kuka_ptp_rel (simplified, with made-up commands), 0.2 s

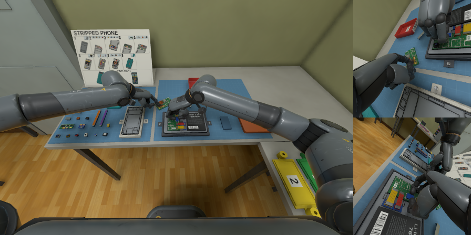R joints 50 46 -57 107 80 -58 -21, 526 -3 826, -1 1 -100, 15 99 1, 1, tips 17 33 108, 25 57 108, 6 45 63, -14 43 56. L joints 63 69 -77 111 71 -41 18, 585 150 831, -5 4 -100, -73 68 7, 0, tips 35 -77 95, 30 -110 121, 6 -40 65, -13 -38 59. Torso joints 590. Base. Head 0 52. Camera 126 0 1339, 62 0 -78, -1 -100 0

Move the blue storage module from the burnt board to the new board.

R: PTP_REL {A1 0.02, A2 -0.04, A3 -0.02, A4 -0.08, A5 0.02, A6 0.00, A7 -0.03}
R: GRIP(4.6)
R: SET_thumb({thumb_x 0.0, thumb_y -2.2, thumb_z 0.0})
R: SET_index({index_x 0.0, index_y 1.1, index_z 0.1})
L: PTP_REL {A1 0.00, A2 -0.03, A3 -0.01, A4 -0.07, A5 0.05, A6 0.02, A7 -0.06}
